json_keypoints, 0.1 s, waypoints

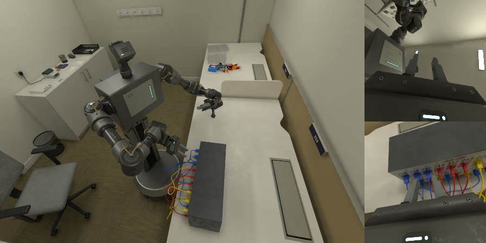R 477 -12 238, 63 36 -69, 49 -87 -1, 34. L 400 255 387, -2 -89 46, 72 31 62, 35. Base. Camera 924 -430 1127, -51 49 -71, 75 66 -9
{"right": {"points": [401.8, -55.4, 320.6, 463.9, 11.7, 238.4, 490.5, -35.0, 237.9]}, "left": {"points": [402.0, 361.6, 332.2, 420.0, 263.5, 404.4, 380.4, 246.7, 370.5]}, "base": [0.0, 0.0, 0.000]}

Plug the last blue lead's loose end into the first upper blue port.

{"right": {"points": [403.1, -55.6, 329.7, 465.6, 10.3, 246.8, 491.9, -36.5, 246.8]}, "left": {"points": [401.8, 359.9, 333.2, 420.0, 261.8, 405.3, 380.3, 244.9, 371.5]}}
